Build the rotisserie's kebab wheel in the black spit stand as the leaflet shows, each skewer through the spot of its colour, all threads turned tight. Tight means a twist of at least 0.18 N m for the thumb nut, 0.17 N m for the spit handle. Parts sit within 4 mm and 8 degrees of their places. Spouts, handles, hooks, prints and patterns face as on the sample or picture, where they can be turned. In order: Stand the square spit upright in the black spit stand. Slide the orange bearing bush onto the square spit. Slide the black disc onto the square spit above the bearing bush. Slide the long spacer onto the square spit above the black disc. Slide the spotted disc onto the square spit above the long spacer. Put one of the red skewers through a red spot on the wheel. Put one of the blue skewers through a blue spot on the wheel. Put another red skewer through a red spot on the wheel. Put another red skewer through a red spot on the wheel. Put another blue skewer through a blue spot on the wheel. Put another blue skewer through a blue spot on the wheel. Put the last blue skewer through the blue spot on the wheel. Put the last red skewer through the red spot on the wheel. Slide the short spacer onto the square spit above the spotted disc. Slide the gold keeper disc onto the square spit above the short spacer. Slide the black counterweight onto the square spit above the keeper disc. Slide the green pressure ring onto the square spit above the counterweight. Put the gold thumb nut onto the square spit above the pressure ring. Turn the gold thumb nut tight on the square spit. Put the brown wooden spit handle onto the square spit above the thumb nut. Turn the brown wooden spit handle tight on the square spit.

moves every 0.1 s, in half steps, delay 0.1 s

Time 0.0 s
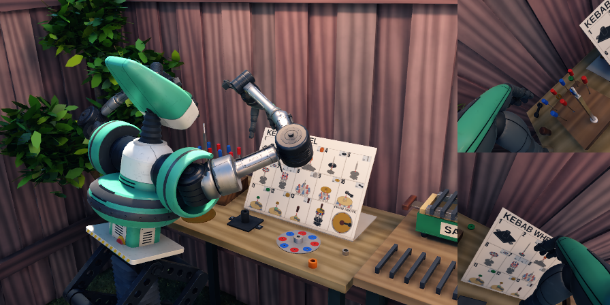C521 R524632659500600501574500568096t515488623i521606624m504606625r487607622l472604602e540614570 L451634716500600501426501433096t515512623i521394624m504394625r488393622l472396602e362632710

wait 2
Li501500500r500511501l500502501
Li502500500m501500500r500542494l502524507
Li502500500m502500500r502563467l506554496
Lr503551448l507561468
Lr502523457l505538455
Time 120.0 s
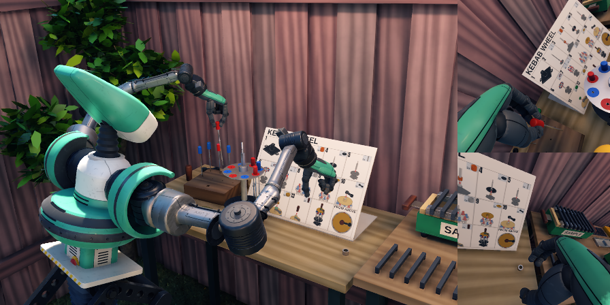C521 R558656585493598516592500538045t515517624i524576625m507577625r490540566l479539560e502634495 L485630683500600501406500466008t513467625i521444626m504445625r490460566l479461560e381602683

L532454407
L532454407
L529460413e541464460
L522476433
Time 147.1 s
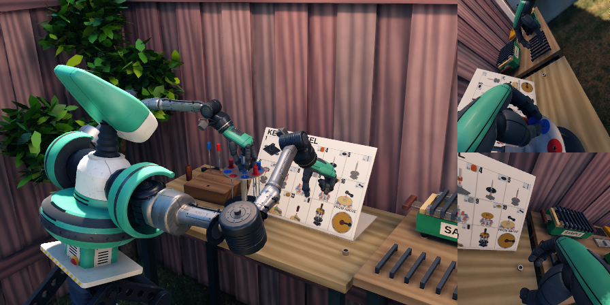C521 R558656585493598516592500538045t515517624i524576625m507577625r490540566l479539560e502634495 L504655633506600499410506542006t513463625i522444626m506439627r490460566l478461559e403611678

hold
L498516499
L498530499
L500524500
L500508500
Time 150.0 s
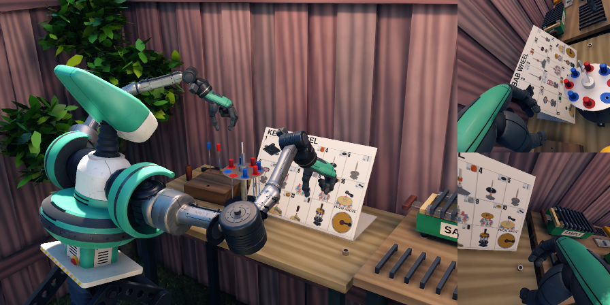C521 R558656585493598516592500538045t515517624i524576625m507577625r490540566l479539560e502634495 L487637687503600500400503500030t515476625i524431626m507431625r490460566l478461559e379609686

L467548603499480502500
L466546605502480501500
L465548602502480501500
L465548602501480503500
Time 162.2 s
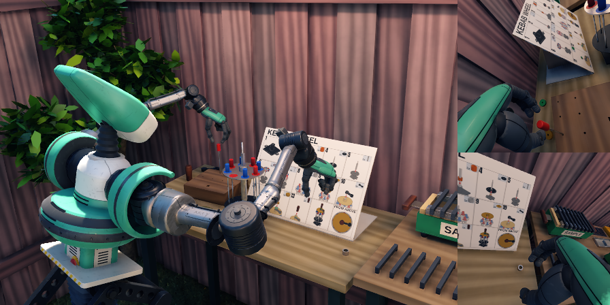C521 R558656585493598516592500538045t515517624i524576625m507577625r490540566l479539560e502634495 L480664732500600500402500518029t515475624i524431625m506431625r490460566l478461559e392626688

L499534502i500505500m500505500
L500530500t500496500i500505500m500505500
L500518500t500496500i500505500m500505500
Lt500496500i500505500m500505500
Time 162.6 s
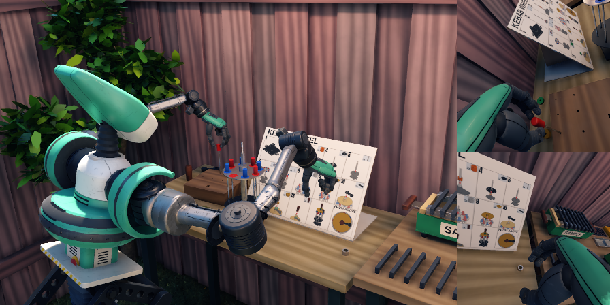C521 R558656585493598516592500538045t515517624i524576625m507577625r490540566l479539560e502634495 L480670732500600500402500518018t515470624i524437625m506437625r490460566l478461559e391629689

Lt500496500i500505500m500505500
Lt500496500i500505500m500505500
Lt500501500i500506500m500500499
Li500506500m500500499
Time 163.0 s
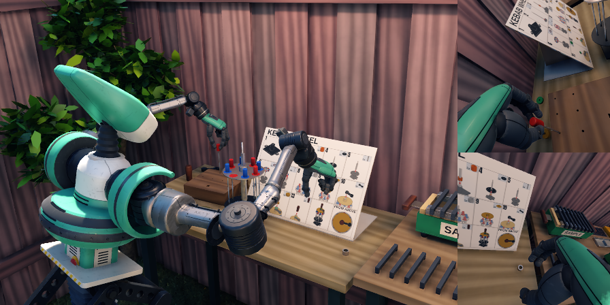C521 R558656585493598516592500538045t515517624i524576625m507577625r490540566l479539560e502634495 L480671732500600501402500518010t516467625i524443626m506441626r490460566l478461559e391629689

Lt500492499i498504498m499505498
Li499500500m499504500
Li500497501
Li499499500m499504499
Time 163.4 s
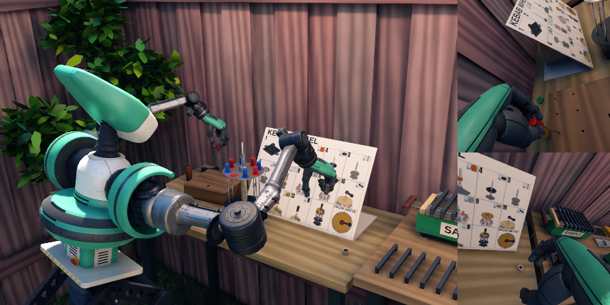C521 R558656585493598516592500538045t515517624i524576625m507577625r490540566l479539560e502634495 L480671732500600501402500518008t516466625i523445626m505441626r490460566l478461559e391629689

Li499498500m499506497
Lt499495498i499498500
Li499502499m500505498
Li498504498
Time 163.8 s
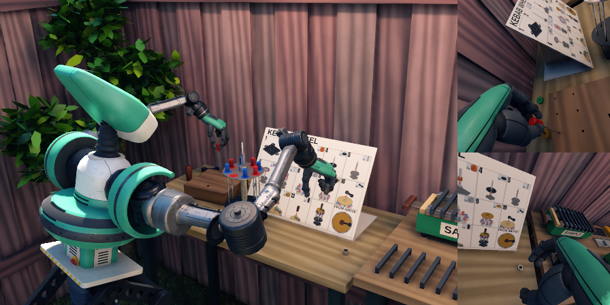C521 R558656585493598516592500538045t515517624i524576625m507577625r490540566l479539560e502634495 L480671732500600501402500518008t516465625i522442626m504442626r490460566l478461559e391629689

hold
hold
Li500505499
Li500504499
Li500505498
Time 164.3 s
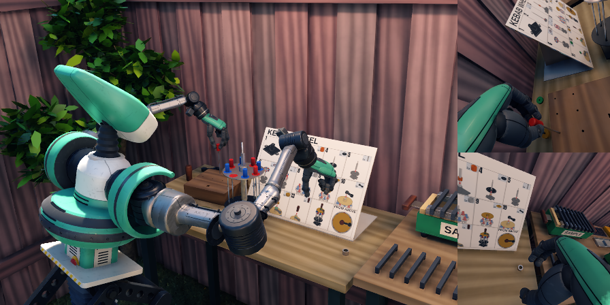C521 R558656585493598516592500538045t515517624i524576625m507577625r490540566l479539560e502634495 L480671732500600501402500518007t516466625i521445625m504443625r490460566l478461559e391629689

L500496500i500506498
L500474500
L501450498t500493498
L501432498e513468490
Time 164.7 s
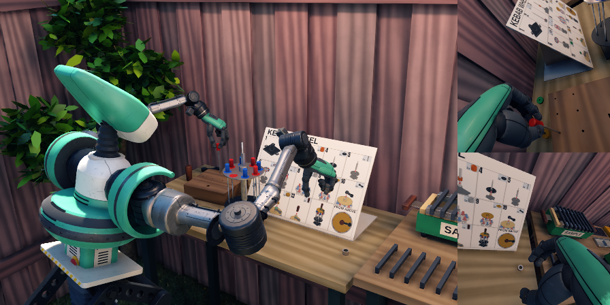C521 R558656585493598516592500538045t515517624i524576625m507577625r490540566l479539560e502634495 L480668732500600500402500518007t515466625i522446625m504443625r490460566l478461559e392627688

L500426494500502500500e516464487
L502424477500508500500e511464487
L507426455500514500500
L511428433500522500500
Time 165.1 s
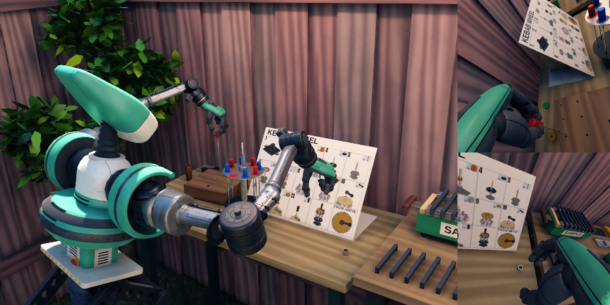C521 R558655585493598516592500538045t515517624i524576625m507577625r490540566l479539560e502634495 L481653729500600501402500521007t516466625i522446625m504443625r490460566l478461559e394619686

L511430421500526500500
L514430415499528502500
L514430413497528501500
L515430411497528501500
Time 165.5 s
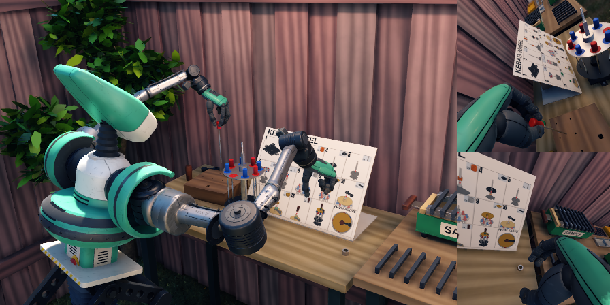C521 R558656585493598516592500538045t515517624i524576625m507577625r490540566l479539560e502634495 L483638713500600501408500539007t516466625i522446625m504443625r490460566l478461559e395614684

L512432413498528499500e519464477
Re500500500 L512430413498528499500e525464473
L514432415499528502500e535468466
L514426415499528502500
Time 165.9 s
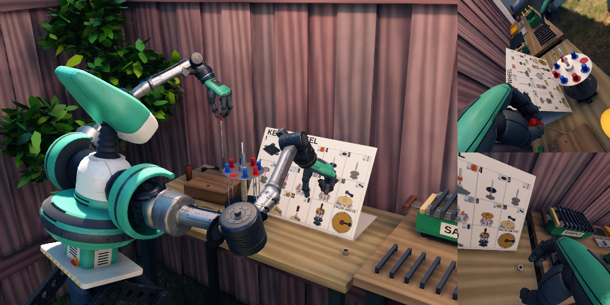C521 R558656585493598516592500538045t515517624i524576625m507577625r490540566l479539560e502634495 L486624695500600500417500556007t516466625i522446625m504443625r490460566l478461559e400607678

L512434413497528501500
L513436411498528499500
L516442410498530499500
L516458403499532502500
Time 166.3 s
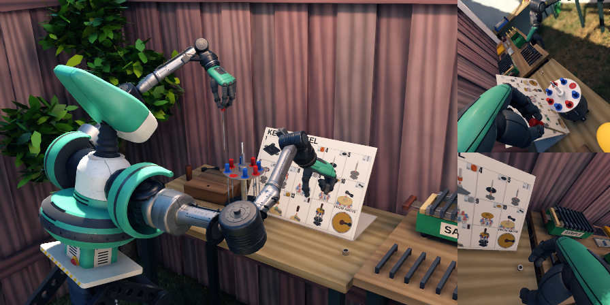C521 R558656585493598516592500538045t515517624i524576625m507577625r490540566l479539560e502634495 L489610676500600500431500572007t516466625i522446625m504443625r490460566l478461559e409601668

L516480397499532502500
L515506394499532502500e511498483
L516528399498530499500
L513544404498528499500
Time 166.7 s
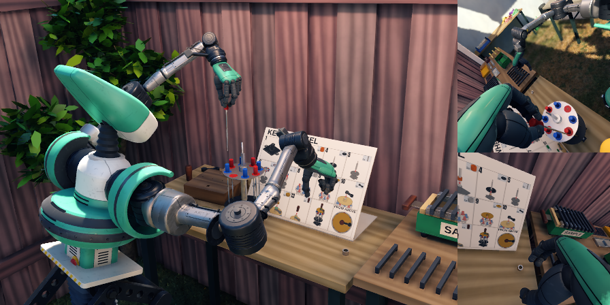C521 R558656585493598516592500538045t515517624i524576625m507577625r490540566l479539560e502634495 L492608655498600500449499586007t516466625i522446625m504443625r490460566l478461559e414600663

L513550411497526501500
L511546433497520501500
L508536458498514499500
L502520484
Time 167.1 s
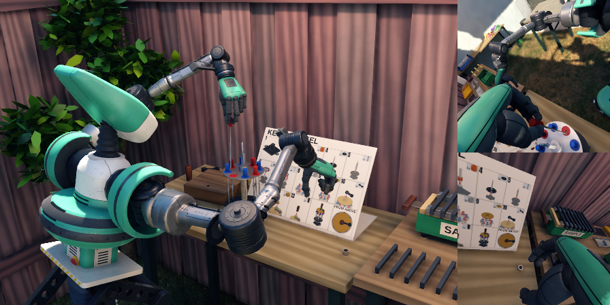C521 R558656585493598516592500538045t515517624i524576625m507577625r490540566l479539560e502634495 L495617639498600499464500593007t516466625i522446625m504443625r490460566l478461559e416605665

hold
L499500502
hold
hold
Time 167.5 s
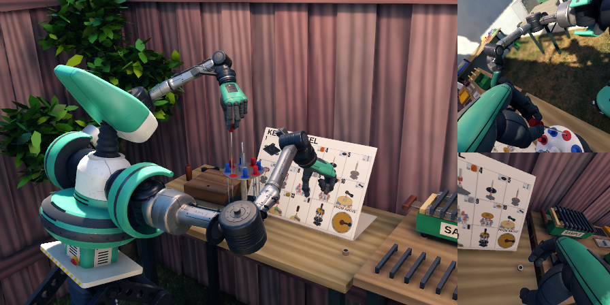C521 R558656585493598516592500538045t515517624i524576625m507577625r490540566l479539560e502634495 L495619638498600499466500594007t516466625i522446625m504443625r490460566l478461559e416605665

L500502496503500497500
L498504493506500496500
L498502495506500496500
L499502497
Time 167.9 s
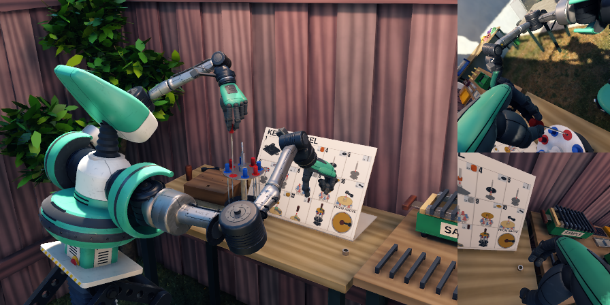C521 R558656585493598516592500538045t515517624i524576625m507577625r490540566l479539560e502634495 L495620637500600502466498594007t516466625i522446625m504443625r490460566l478461559e415605666

L498508499e494494504
L497516501
hold
L500504500
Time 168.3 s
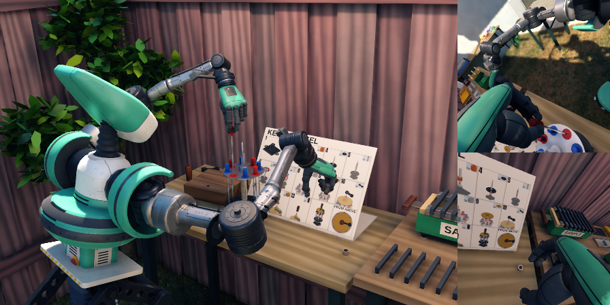C521 R558656585493598516592500538045t515517624i524576625m507577625r490540566l479539560e502634495 L495622637501600502466498594007t516466625i522446625m504443625r490460566l478461559e414605667

hold
hold
L498522499
L498546499
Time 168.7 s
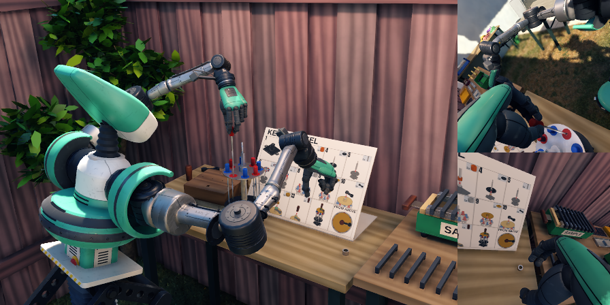C521 R558656585493598516592500538045t515517624i524576625m507577625r490540566l479539560e502634495 L495624637501600502466498594007t516466625i522446625m504443625r490460566l478461559e413605668

L499572502
L499584502e486534531
L499592502e486536531
L498588499e486532525
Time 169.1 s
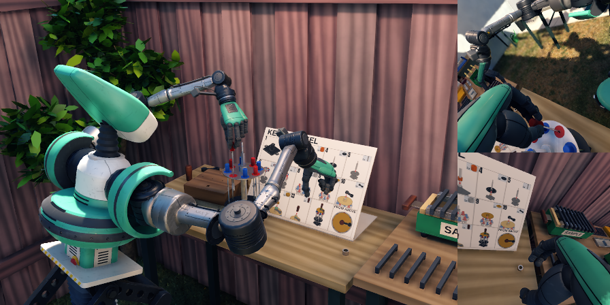C521 R558656585493598516592500538045t515517624i524576625m507577625r490540566l479539560e502634495 L495640637500600502466498594007t516466625i522446625m504443625r490460566l478461559e411612674

L498572499
L500548500
L500530500
L500518500
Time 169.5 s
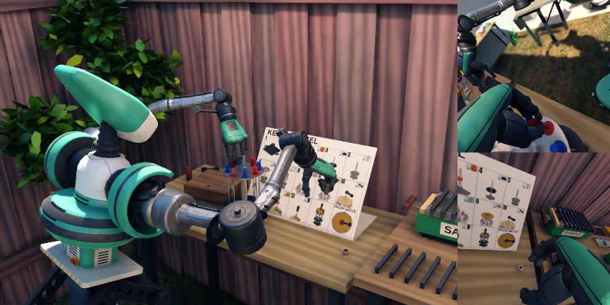C521 R558656585493598516592500538045t515517624i524576625m507577625r490540566l479539560e502634495 L495652637501600502466498594007t516466625i522446625m504443625r490460566l478461559e410617677

L498514499
L498514499
L498510499
L500504500
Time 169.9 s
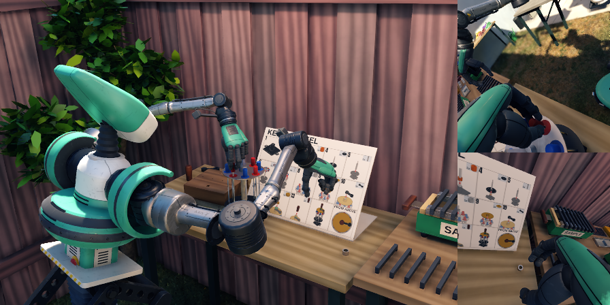C521 R558656585493598516592500538045t515517624i524576625m507577625r490540566l479539560e502634495 L495655637501600502466498594007t516466625i522446625m504443625r490460566l478461559e409619677

hold
hold
L500514500
L500528500
L497524501
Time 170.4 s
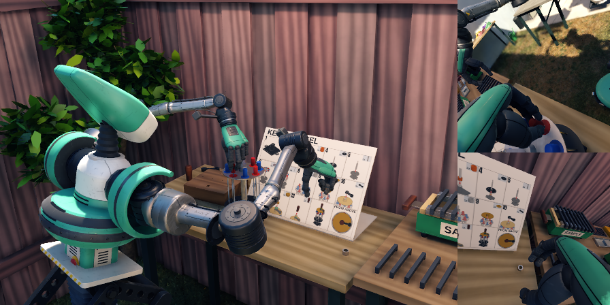C521 R558656585493598516592500538045t515517624i524576625m507577625r490540566l479539560e502634495 L495657637501600502466498594007t516466625i522446625m504443625r490460566l478461559e409620678

hold
hold
hold
hold
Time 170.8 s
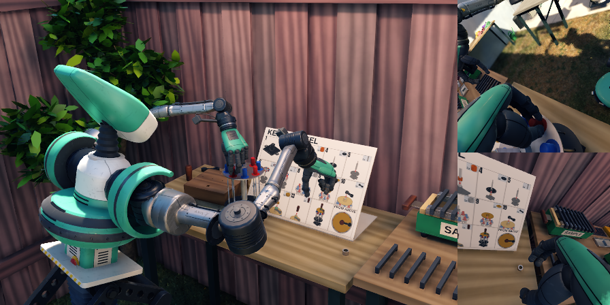C521 R558656585493598516592500538045t515517624i524576625m507577625r490540566l479539560e502634495 L495659637501600502466498594007t515466625i522446625m504443625r490460566l478461559e409621678

R512522502t500503500i500497500m500497500 Lt500495499i499501499m500503499
R526548506500502500500t501506500r500500499l500500499 L500498500t500499500i500501500m500501500
R539576509502502501500t500502500i500498500m500498500r499500500 Lt500501500i500499500m500499500
R547590512t500506499i499497500m500497500r500500499 L502494501t500501500i500499500m500498500
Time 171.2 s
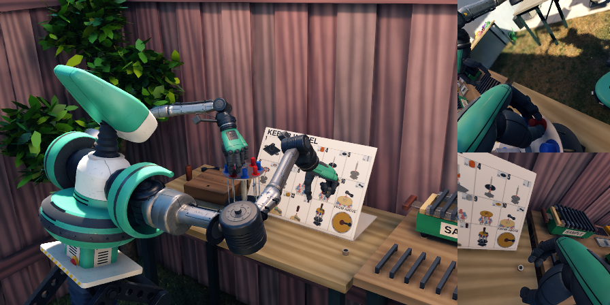C521 R561662586493598516593500538039t515520624i524574625m507574625r490540566l479539560e503635496 L495659637501600502466498594008t515467625i522445625m503443626r490460566l478461559e409621678

R551598513503502499500t500499500i500499500m500499500r500500501 L500476500t500502500i500498500m500498500
R551598513503504499500t500499500 L498454499t500502500i500497500m500497500e501476492
R551598511i500501500m500501500 L496440505500496500500t500505500i500492500m500494500e492468493
R551598511503502499500 L490436513498490499500t500506499i501489500m501492500
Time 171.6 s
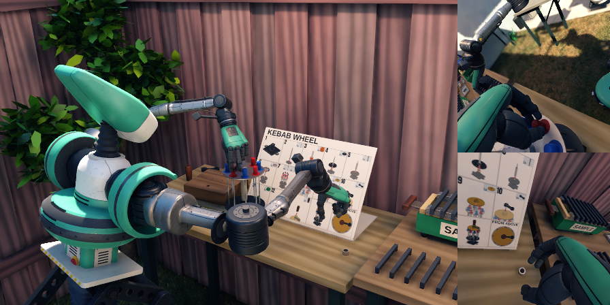C521 R572682589493598518593500536038t515521624i524573625m507573625r490540566l479539559e506637501 L495653637501600502466498594013t515469625i522443625m503439626r490460566l478461559e409617677

R551596511503502499500 L480444529497478501500m502494499
R547592512503504499500 L473454543495468502500i501495500
R532572510 L467472552495464502500i501498500m502499500
R515552506 L465488553495462502500e431490529
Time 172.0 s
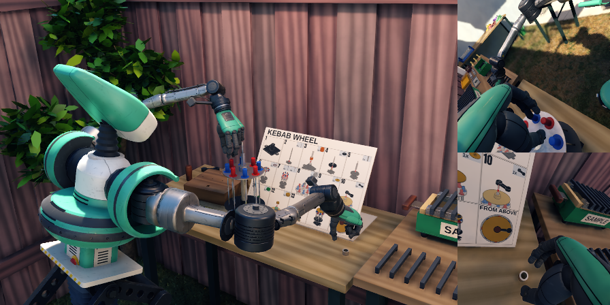C521 R582702591493598520594500535039t515520624i523573625m507574625r490540567l479539559e510642508 L491642644500600499450500587027t515475624i523433625m505433625r490460566l478461559e400613681

R506526500 L462506554497462503500
R501510498 L462518554497462503500
L464528555496462500500
L464532555496462500500
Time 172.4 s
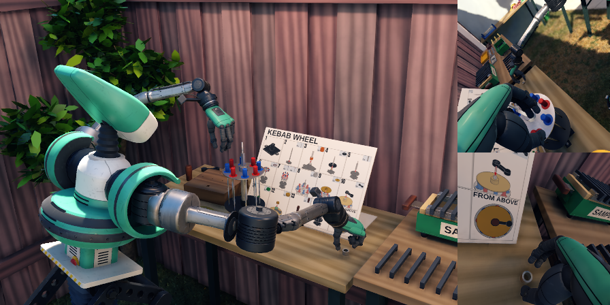C521 R584707592494598520594499534039t515520624i523573625m507574625r490540567l479539559e510643509 L483644655499600496428502570028t515475624i523432625m506432625r490460566l478461559e386614687

L464534555495462502500e434508515
L464532555497462503500
L464532555497462503500
L464532555497462503500
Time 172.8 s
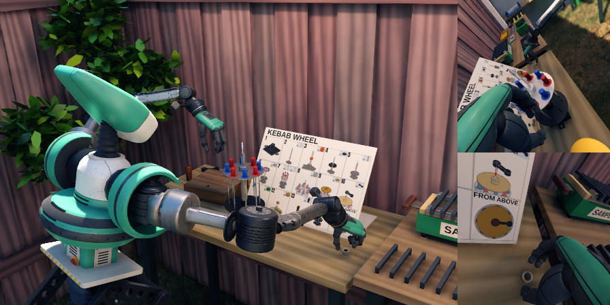C521 R584707592494598520594499534039t515520624i523573625m507574625r490540567l479539559e510643509 L476651666500600493412503547028t515475624i523432625m506432625r490460566l478461559e372616690

L462532554495462502500
L462532554496462500500
L465532553496462500500e445512498
L465532553497462503500e450508496
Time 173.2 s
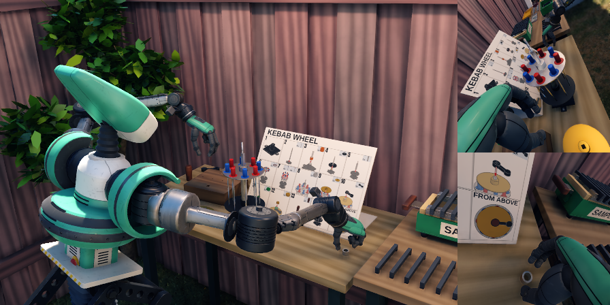C521 R584707592494598520594499534039t515520624i523573625m507574625r490540567l479539559e510643509 L468658677501599489402504521028t515475624i523432625m506432625r490460566l478461559e360620690

L464532555497462503500e453510495
L462532554497462503500
L462534554497464503500
L462534554495464502500
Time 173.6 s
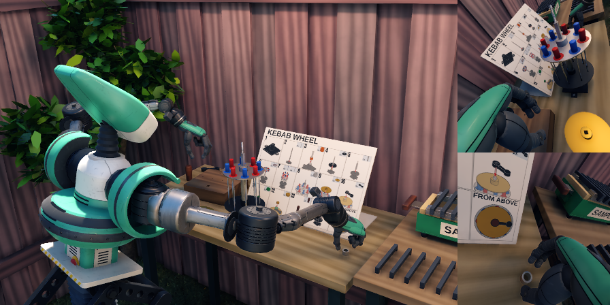C521 R584707592494598520594499534039t515520624i523573625m507574625r490540567l479539559e510643509 L461665688503599486400502494028t515475624i523432625m506432625r490460566l478461559e350623689

L465532553496462500500
L465532551497464501500
L471524540497472501500
L480516529499480502500
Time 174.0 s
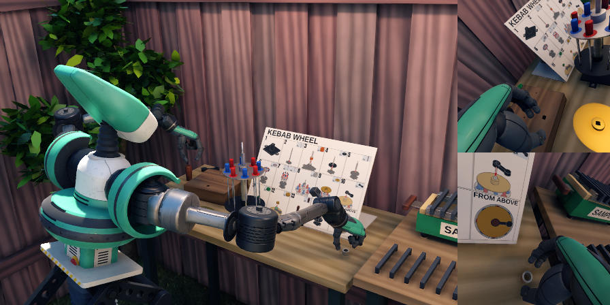C521 R584707592494598520594499534039t515520624i523573625m507574625r490540567l479539559e510643509 L454672699506599484405501468028t515475624i523432625m506432625r490460566l478461559e343627688

L490508513499488502500
hold
hold
hold
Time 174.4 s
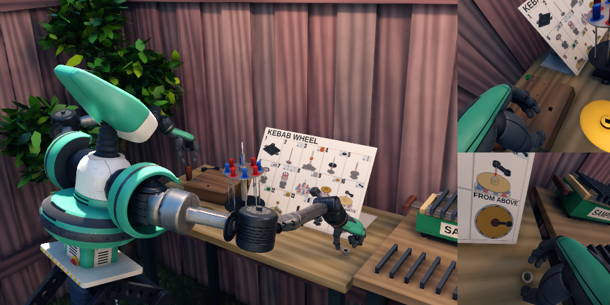C521 R584707592494598520594499534039t515520624i523573625m507574625r490540567l479539559e510643509 L452673701507598484408500462028t515475624i523432625m506432625r490460566l478461559e342627687

R500518500t500505500i500496500m500495500
R500532500
R500528500t500505500i500496500m500495500
R500510500t500504500i500496500m500495500
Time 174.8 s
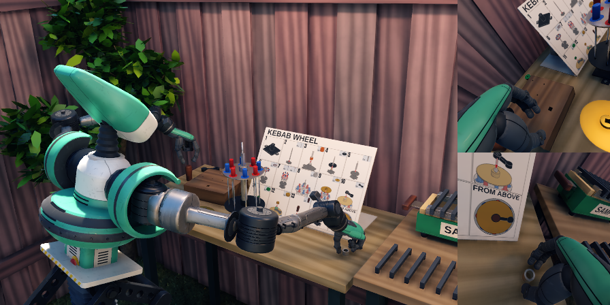C521 R584711592494598520594499534030t515525624i523569625m507569625r490540567l479539559e511644510 L452673701507598484408500462028t515475624i523432625m506432625r490460566l478461559e342627687

Rt500504500i500496500m500495500
Rt500504500i500496500m500495500
Rt500504500i500495500m500495500
Rt500504500i500495500m500495500
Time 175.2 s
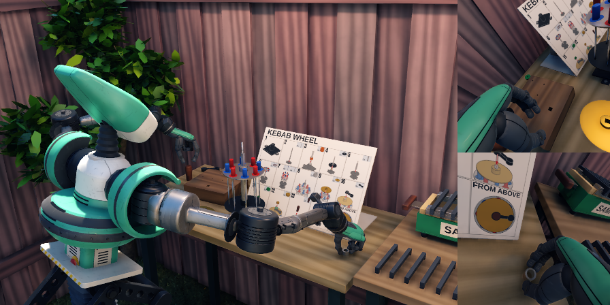C521 R584711592494598520594499534020t515529624i523564625m507563625r490540567l479539559e511644510 L452673701507598484408500462028t515475624i523432625m506432625r490460566l478461559e342627687

Rt500504500i500495500m500495500
Rt500499500i500495500m499500500
Rt500504499i500499500m500498499r500500499
Rt501509497i499498499m500497498r500500498l500501499
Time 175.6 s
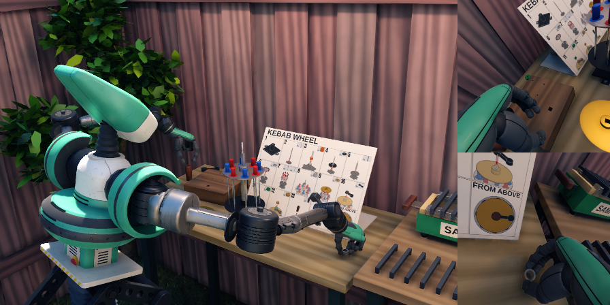C521 R584711592494598520594499534017t515529625i524561626m506561626r490540566l479539559e511644510 L452673701507598484408500462028t515475624i523432625m506432625r490460566l478461559e342627687

Rt501511497m500496498r500500497l501500497
Rt501507498m500497499r500500497l501500497
Rt500507498i500496498m500496498r500500497l501500497
R500496500r500500497
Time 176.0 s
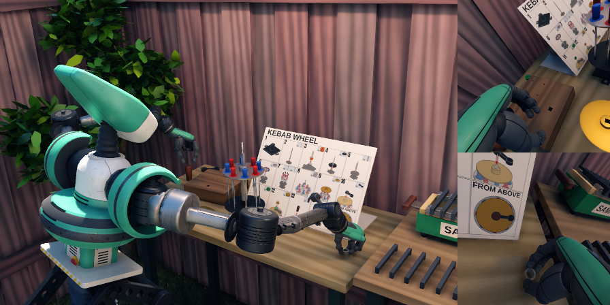C521 R584711592494598520594499534016t515531624i523562625m507560625r490540563l479539556e511644510 L452673701507598484408500462028t515475624i523432625m506432625r490460566l478461559e342627687

R494476504r500500497l500500498
R486450509t501508498r500500497l500500498
R465432525l500501498
R444428540t501509498r500501497l500501498e497476490
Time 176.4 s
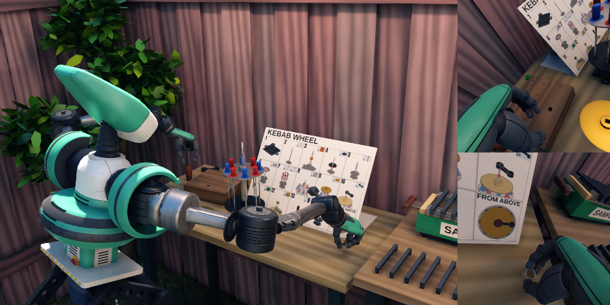C521 R580703594494598520594499534015t515531624i524561625m507560625r490540559l479540553e510642508 L452673701507598484408500462028t515475624i523432625m506432625r490460566l478461559e342627687

R431424551i499496499
R429424550t501511497i499495499m499495498l500501499
R429426550r500501499l500501499
R431426551
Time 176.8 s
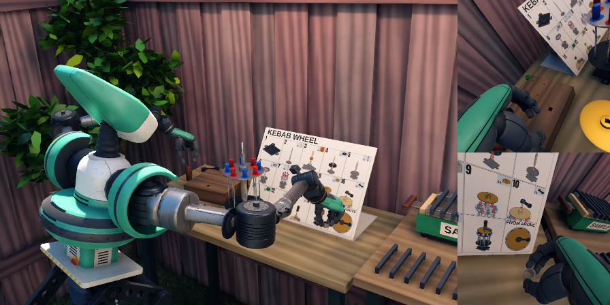C521 R566688604494598520594499534015t515531624i524562625m506560625r490541557l478541552e510638508 L452673701507598484408500462028t515475624i523432625m506432625r490460566l478461559e342628687

R431426551r499501499l500501499
R429426552
R429424552
R429426550i499494498r500502499
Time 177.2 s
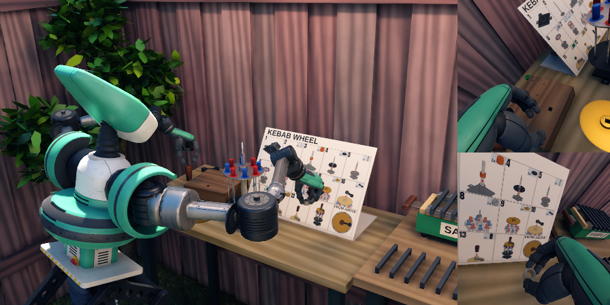C521 R551672615494598520594499534015t515532624i524562625m506560625r490541556l478542551e512635513 L452673701507598484408500462028t515475624i523432625m506432625r490460566l478461559e342628687

R431424551e511470539
R431426551
R429424552
R429426550
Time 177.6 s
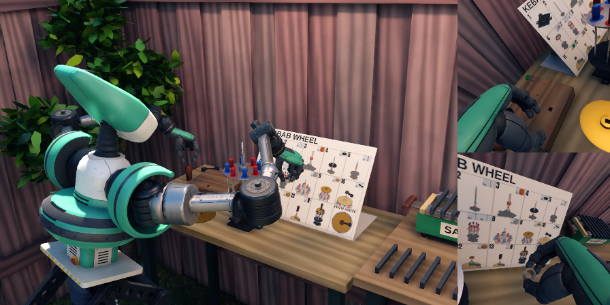C521 R536657625494598520594499534015t515531624i524561625m506560625r490543556l478542551e514629523 L452673701507598484408500462028t515475624i523432625m506432625r490460566l478461559e342627687

R429426550
R431426551
R429428552
R426430553e491454567
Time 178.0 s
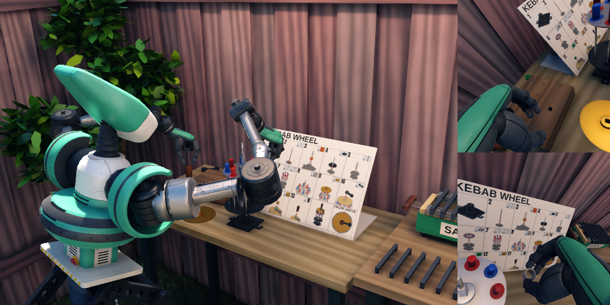C521 R522642636494598520594499534015t515531624i524561625m506560625r490543556l478542551e515621537 L452673701506598484408500462028t515475624i523432625m506432625r490460566l478461559e342627687

R423438554502500501500e483454571
R424448552e480456569
R440474543
R461486530
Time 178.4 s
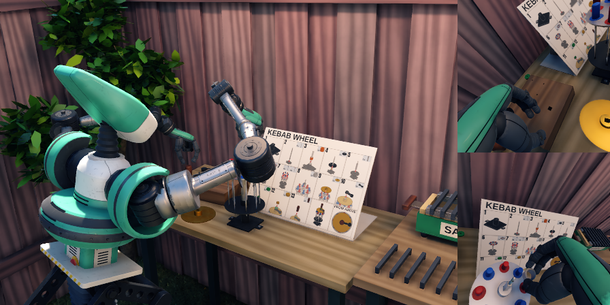C521 R507631646493598520594499534015t515531624i524561625m506560625r490543556l478542551e511613550 L452673702507598484408500462028t515475624i523432625m506432625r490460566l478461559e342627687

R480502512
hold
hold
hold
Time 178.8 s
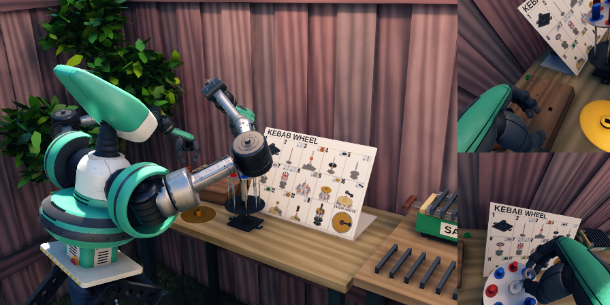C521 R504632648493598520594499534015t515531624i524561625m506560625r490543556l478542551e510612552 L452673701507598484408500462028t515475624i523432625m506432625r490460566l478461559e342627687

hold
R500504500497500497500
R500510500495500496500
R499528502495500496500
R500546500
